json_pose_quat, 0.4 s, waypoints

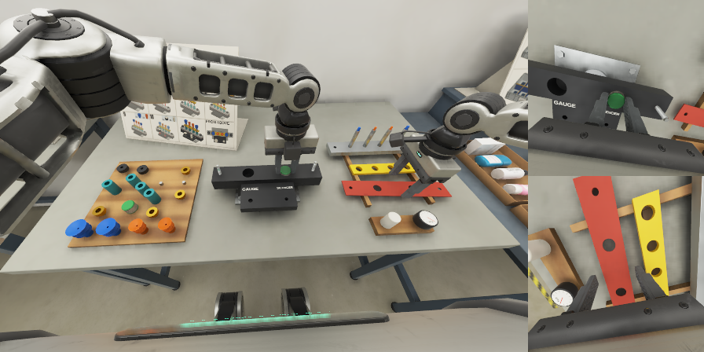R 375 -391 37, 0 0 -100, 100 -7 0, 66. L 413 -77 71, 0 0 -100, -1 -100 0, 28. Base. Head -3 52. Camera 115 -4 425, 61 -3 -79, -5 -100 0
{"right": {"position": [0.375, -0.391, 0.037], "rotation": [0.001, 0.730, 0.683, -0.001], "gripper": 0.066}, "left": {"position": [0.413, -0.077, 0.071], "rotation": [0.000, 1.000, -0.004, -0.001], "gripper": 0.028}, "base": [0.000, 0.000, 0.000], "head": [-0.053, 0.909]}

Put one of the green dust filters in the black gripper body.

{"left": {"position": [0.413, -0.078, 0.071], "gripper": 0.041}, "head": [-0.053, 0.908]}
